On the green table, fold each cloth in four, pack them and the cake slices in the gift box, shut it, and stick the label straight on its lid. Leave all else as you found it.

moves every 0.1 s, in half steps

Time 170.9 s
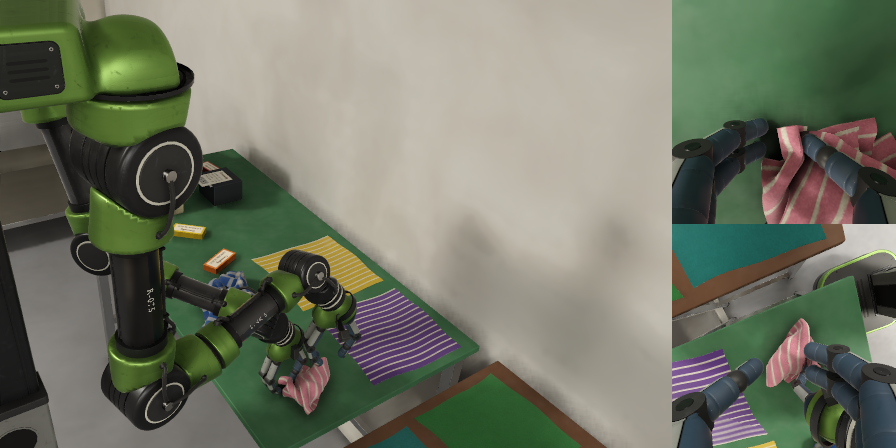C531 R517721484500600500406500466036t500473645i512526646m488526647e444677414 L493763503500600500578500563029t500523645i512477647m488477647e400676504

L497504500
L497504500
hold
L497504500
Lt500501501
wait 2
Lt500496501i500506500m500506500
hold
Lt500495500i500506500m500506500
Lt500494500i500506500m500506500
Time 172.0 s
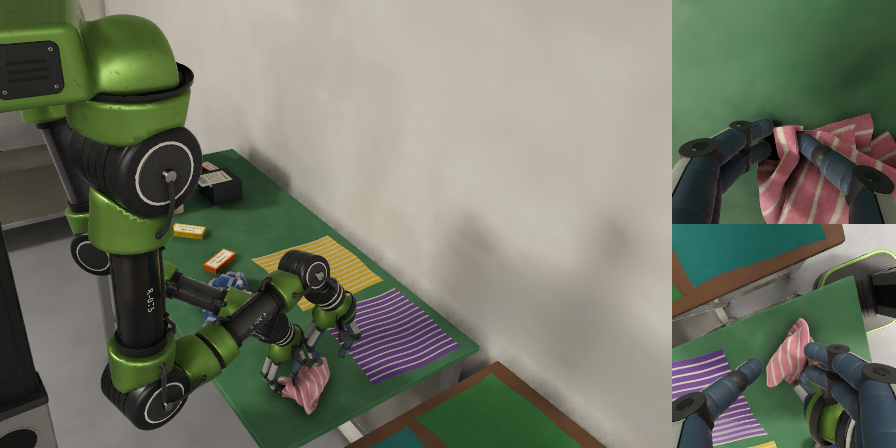C531 R517721484500600500406500466036t500473645i512526646m488526647e444677414 L493763503500600500578500563020t500519646i512483647m488482647e400676504

Lt500495500i500506500m500506500
L494504500t500495500i500506500m500506500
Lt500495500i500506500m500506500
Lt500496500i500506499m500506499
Lt500496500i500506499m500506499
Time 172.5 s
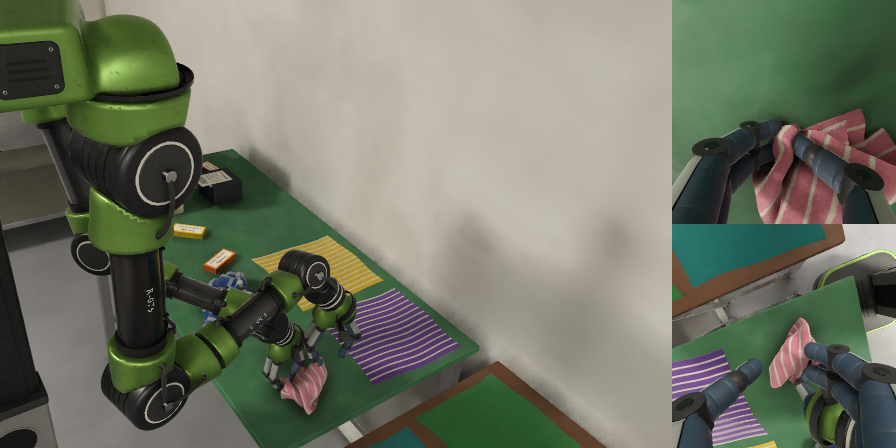C531 R517721484500600500406500466036t500473645i512526646m488526647e444677414 L493763503500600500578500563004t500512645i512490647m488490647e400676504

Lt500496500i500506499m500506499
Lt500496500i500505500m500505500
Lt500498500i500505500m500505500
Lt500501500i500506500m500505500
Lt500493497i500507497m500506497
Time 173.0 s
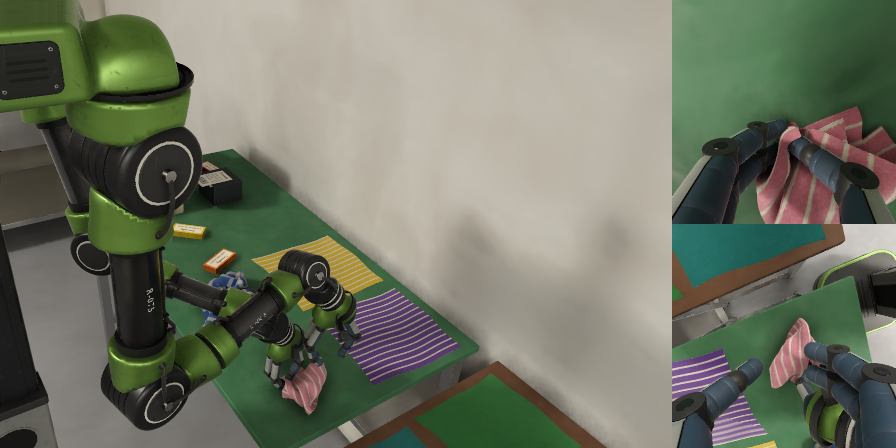C531 R517721484500600500406500466036t500473645i512526646m488526647e444677414 L493763503500600500578500563000t500510646i512495648m488496648e400676504

Lt500482491i500515492m500514492
Lt500472484i500521487m500520488
Lt500471483i500522487m500522487
hold
L496504498
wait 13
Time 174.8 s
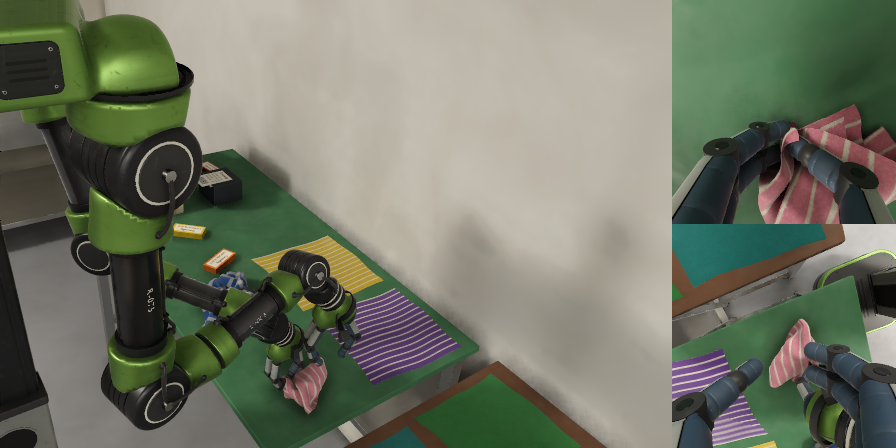C531 R517721484500600500406500466036t500473645i512526646m488526647e444677414 L493763503500600500578500563000t500508645i512497647m488496646e400676504

R503498492503502500500t500495500i500506500m500505500 L497490503
R509496483507502502500t500486500i500514500m500514500 L497472508
R515492475511504503500t500484500i500516500m500516500 L498446515
R520490468514504503500 L499424520500502500500
R520490468515506505500i500506500 L500412524
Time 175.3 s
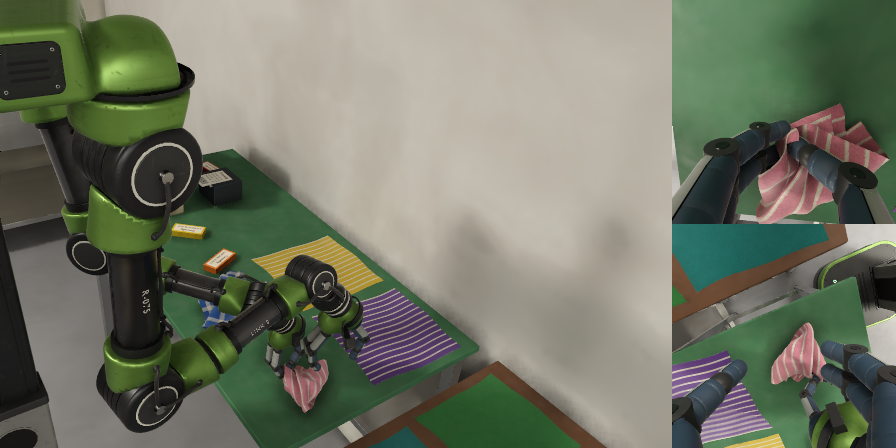C531 R520720480498600507405500468067t500457646i512541646m488541647e442677413 L493754505500600500578500563000t500507644i512497646m488496646e397676505

R518490470517506504500 L499410528
R514490477517506504500 L501410531
R511490479515504505500 L501410531
R508492485515504505500 L500410533501500499500
R508492488517506506500 L500412535504500496500
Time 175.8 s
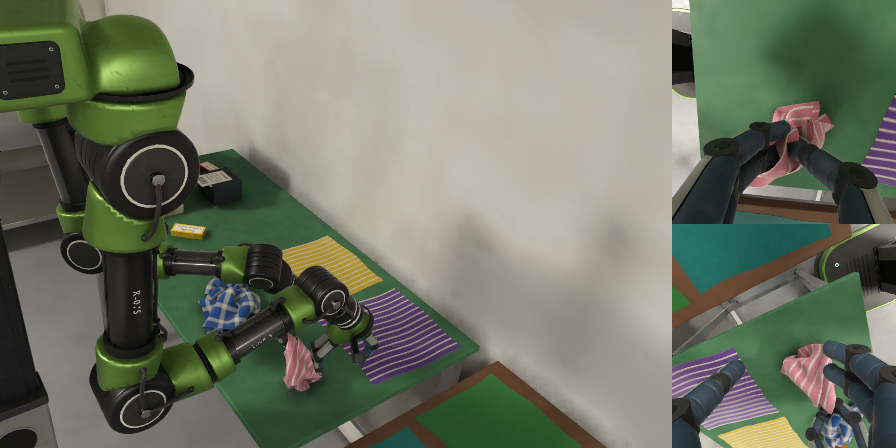C531 R523719476495598517404500471069t500456645i512542646m488543647e439677412 L494736511500600500578500562000t500507644i512497646m488496646e394677506

R505492490517506506500 L500412538504500496500
R503490492517506506500 L500414541504500496500
R503490492517506506500 L500414541503500494500
R503492492517506506500 L500414541503500494500
R502494493517506506500 L500414541503500494500
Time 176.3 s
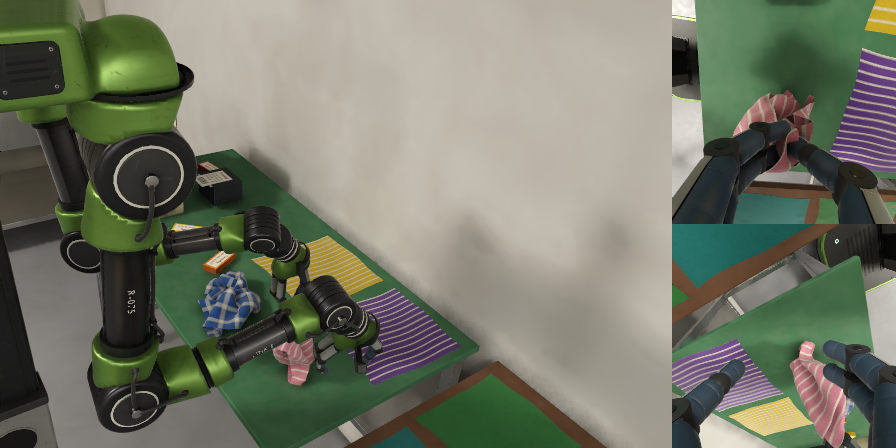C531 R524717475491595531403498476069t500456645i512542646m488543647e437677413 L494716521504600502578495562000t500507644i512497646m488496646e393677507

R500494494517506506500 L498412540504500496500
R499496496517506506500 L498412537504500496500
R497498497517504506500 L496412534506500495500
R497500497517502509500 L494412532505500493500
R497500500517500509500 L493410531506500492500
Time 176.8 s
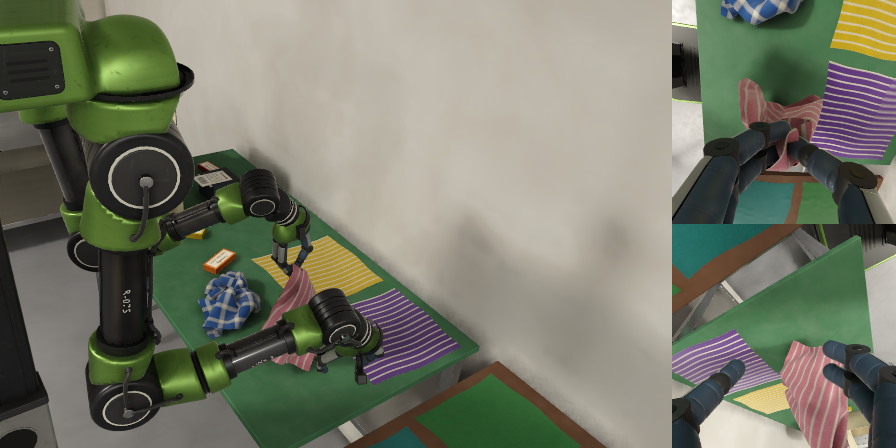C531 R524717474486589543402495478069t500456645i512542646m488543647e435677413 L494698529509599506578490562000t500507644i512497646m488496646e395677508

R496498504517500509500 L494408529506500492500
R494500505515500508500 L493408528508500490500
R493500507515500508500 L493408528508500490500
R491500508517498509500 L492410527507500493500
R490498509517498509500 L492408524507500493500
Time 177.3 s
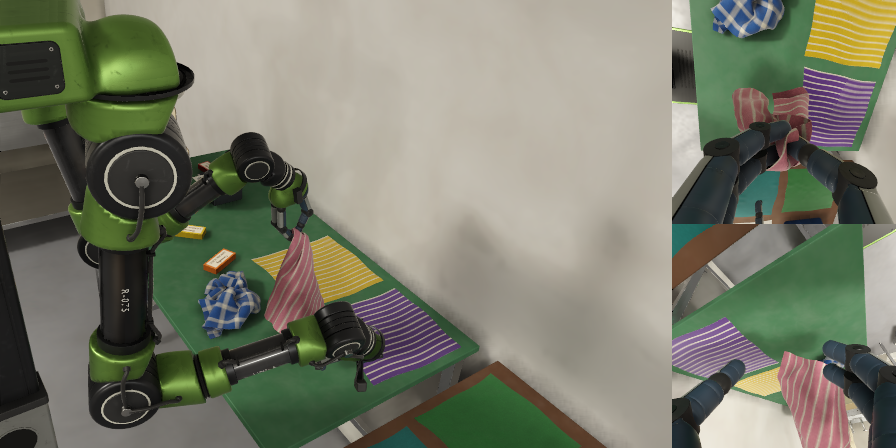C531 R523717476480583553403491477069t500456645i512542646m488543647e435677414 L493678535515598511577482561000t500507644i512497646m488496646e400676509

R488498511517498509500 L491410522506498492500
R490500509514500506500 L492422518506498492500
R491500508511500506500 L491440514
R493500507 L494464508503500497500
L496482504
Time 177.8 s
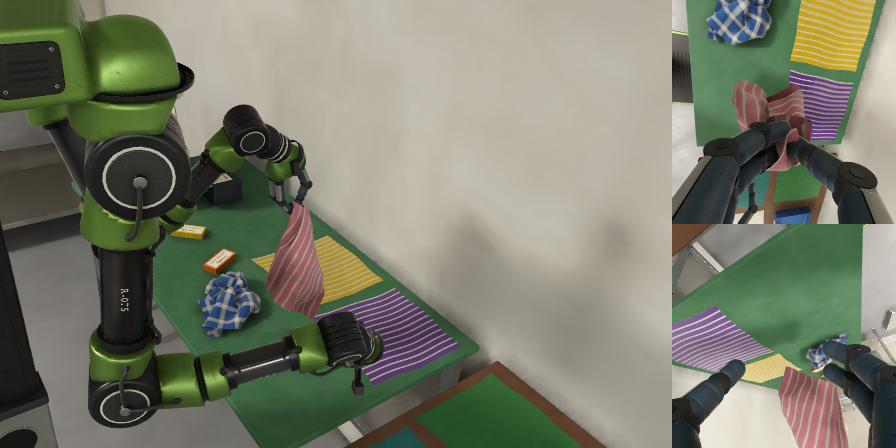C531 R521717478476577559404489476069t500456645i512542646m488543647e435677414 L492665538519597514576476561000t500507644i512497646m488496646e406674510

hold
R497498500
hold
hold
hold
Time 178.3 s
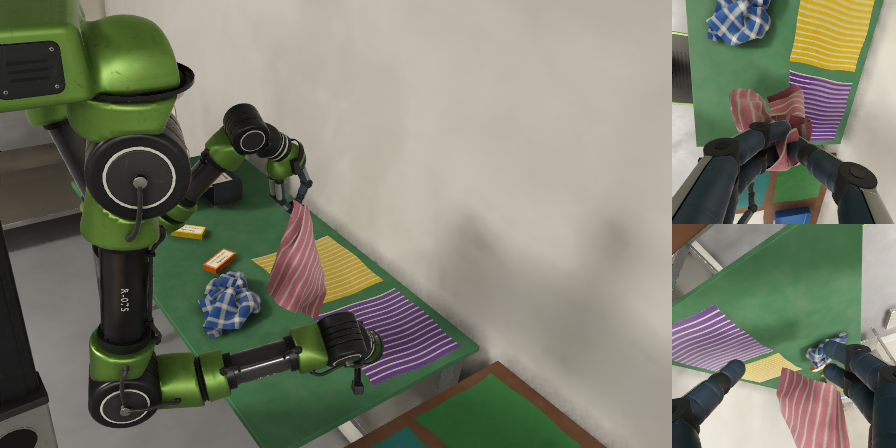C531 R521716478476577559404489476069t500456645i512542646m488543647e435677414 L492665538519597514576476561000t500507644i512497646m488496646e406674511

hold
hold
hold
hold
hold
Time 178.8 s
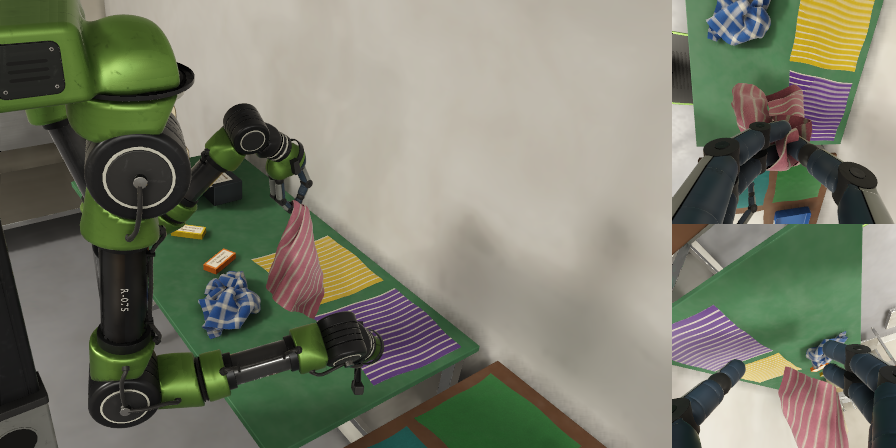C531 R521717478476577559404489476069t500456645i512542646m488543647e435677414 L492665538519597514576476561000t500507644i512497646m488496646e406674511

hold
hold
hold
hold
hold
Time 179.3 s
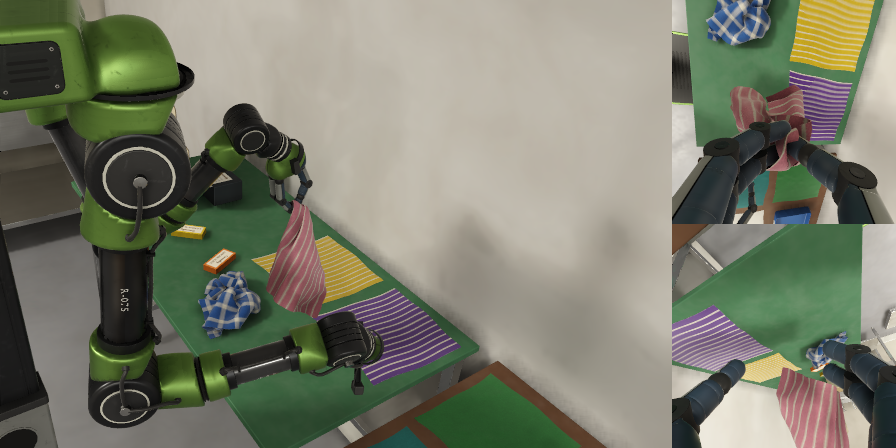C531 R521717478476577559404489476069t500456645i512542646m488543647e435677414 L492665538519597514576476561000t500507644i512497646m488496646e406674511

hold
hold
hold
hold
hold
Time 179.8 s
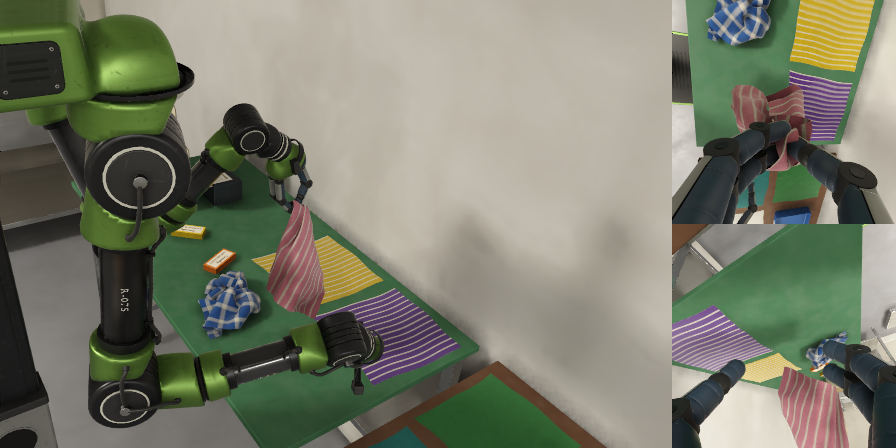C531 R521717478476577559404489476069t500456645i512542646m488543647e435677414 L492665538519597514576476561000t500507644i512497646m488496646e406674511

hold
hold
hold
hold
hold
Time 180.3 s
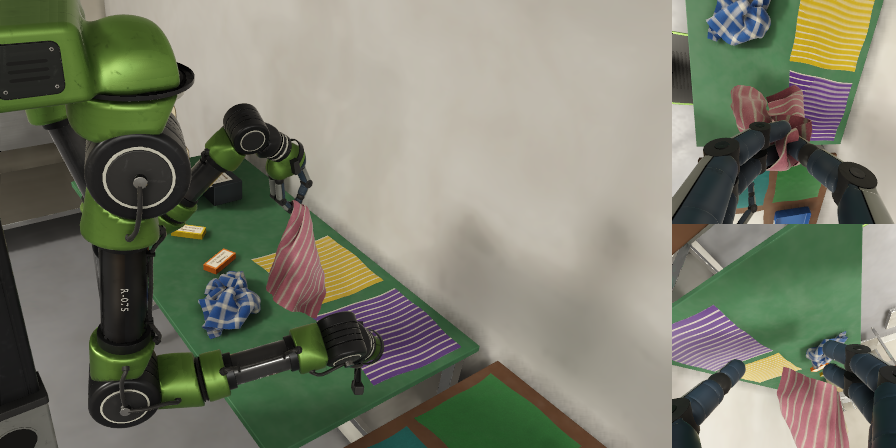C531 R521717478476577559404489476069t500456645i512542646m488543647e435677414 L492665538519597514576476561000t500507644i512497646m488496646e406674511

hold
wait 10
R501498501504504504500t500494500i500506500m500506500 L499500501499498499500
R506498503508508512500t500490500i500511500m500510500 L501502501496494498500
R508498506515512522500 L504504504493488498500
R511500506519516529500i500506500m500506500 L505504506492484500500
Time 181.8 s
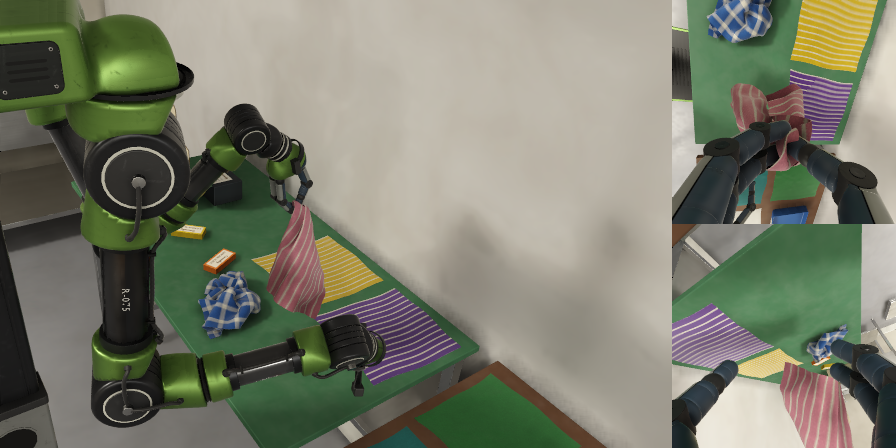C531 R522716479474573563404484479086t500448646i512551646m488550647e437677415 L493665539519597513574477563000t500507644i512497646m488496646e407674511

R512500508523518534500 L507504507492482500500
R514500509524518535500t500499500 L508506509490482498500
R512500508524520535500 L507506510490482498500
R511498509524520535500 L505506509490482498500
R508500506522520536500 L505506509490480498500
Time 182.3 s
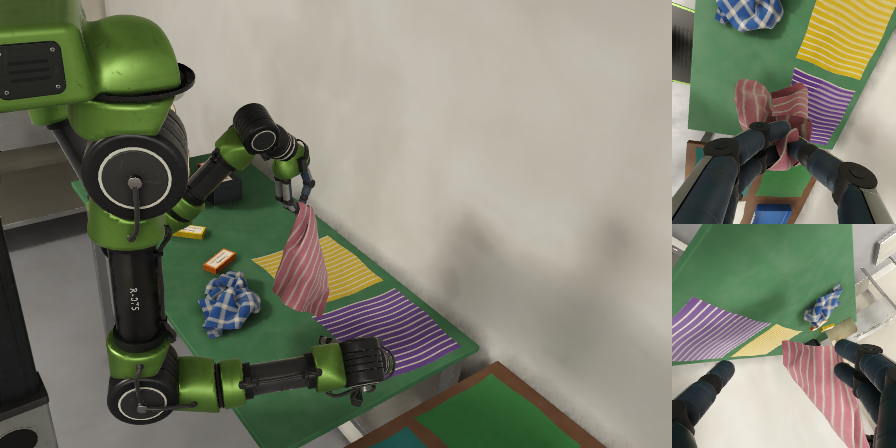C531 R525716481468555577407465487090t500446646i512553647m488553647e442677417 L495667540519598509565481573000t500507644i512497646m488496646e409673512

R507500507522520536500 L505506509490480498500
R507502507522520536500 L507506507492480497500
R504502507520518536500 L507506507492482497500
R504502507518518538500 L507506507493482498500
R502502509517518539500 L505506509493482498500
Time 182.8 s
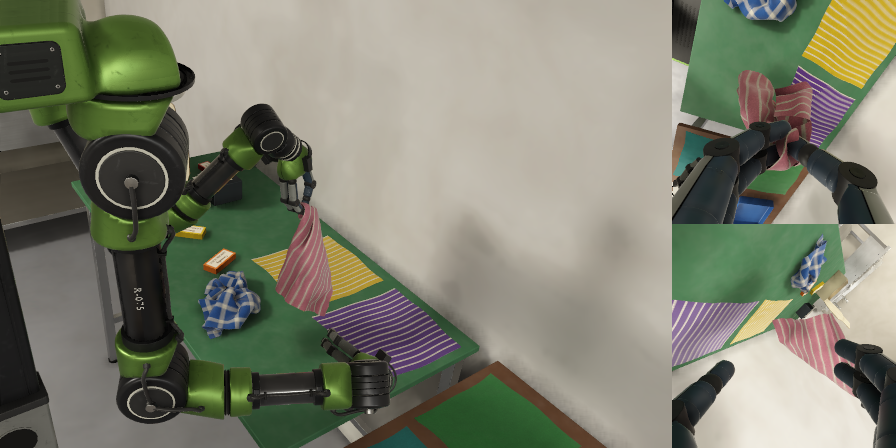C531 R527716483468531589420440492090t500446646i512553647m488553647e446677418 L497668542519598505553485583000t500507644i512497646m488496646e412672513

R501502510517518539500 L507506510493480498500
R498502510517518539500 L507506510493480495500
R498504510517518539500 L507506510493480495500
R497504511517520539500 L507508507493480495500
R495504510515520540500 L507506507493480498500
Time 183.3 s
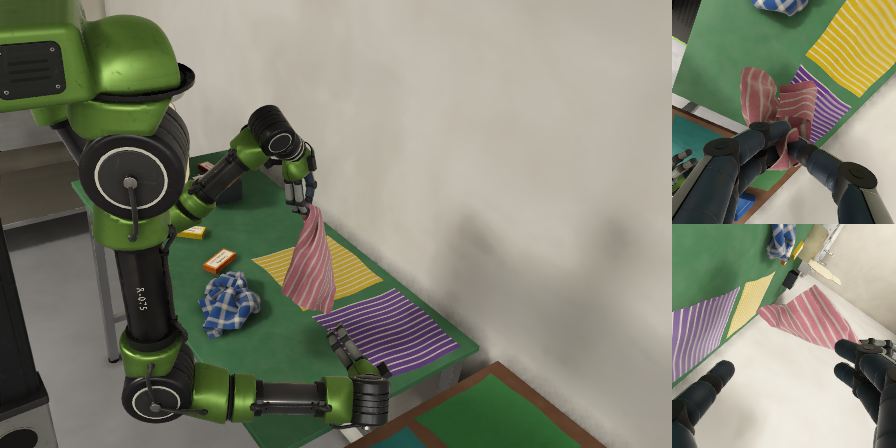C531 R527717485474511596440421493090t500446646i512553647m488553647e447677418 L499670544521598502540489591000t500507644i512497646m488496646e414672513

R492504510515518540500 L507506507493480498500
R492504510515518540500 L505506509494480497500
R490506509515518540500 L507506507493480495500
R490504509514518542500 L505506506494480497500t500474484
R487504509511516542500 L504506507496480496500
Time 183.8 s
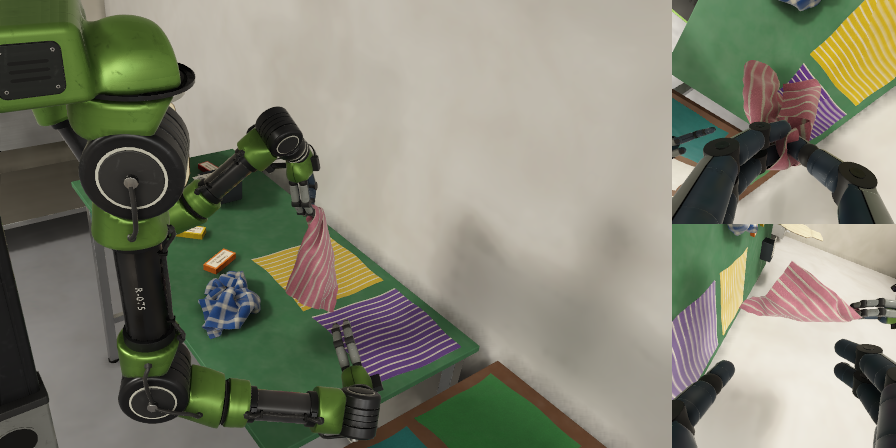C531 R526717488487494599465407490090t500446646i512553647m488553647e446677418 L501672546523597501526493596000t500507644i512497646m488496646e416671514

R487504509509516543500 L505506509496480496500
R485504511509516543500 L507506507496482496500
R483506511509516543500 L507506507496480496500
R483506511509516543500 L507506507496480496500
R483506511509516543500 L507506507496480496500
